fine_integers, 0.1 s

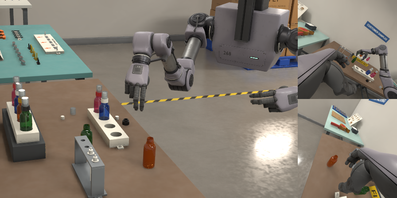R 677 -167 194, 0 0 -100, 94 35 0, 57, tips 15 11 124, 24 82 125, 5 82 126, -11 40 66, -27 38 60. L 501 203 251, -26 -90 -34, -96 27 0, 62, tips 15 -8 124, 24 -86 126, 5 -85 125, -11 -40 66, -27 -37 59. Base. Camera 2047 565 787, -83 -43 -35, -47 88 5
67675,-16710,19360,-17967,-25762,-41,5656,1460,1079,12419,2370,8223,12534,500,8246,12554,-1129,3991,6582,-2708,3781,5964,50104,20268,25088,12162,-16077,8496,6196,1486,-849,12390,2401,-8557,12554,500,-8533,12534,-1132,-4029,6610,-2701,-3743,5912,0,0,0

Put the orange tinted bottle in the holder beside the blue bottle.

68152,-16238,18860,-17855,-25840,-40,5675,1468,1058,12418,2386,8241,12535,500,8300,12555,-1138,4029,6535,-2736,3775,5973,50117,20268,25093,12163,-16076,8496,6194,1487,-767,12426,2427,-8539,12554,500,-8580,12533,-1134,-4028,6619,-2730,-3758,5902,4,-8,-2
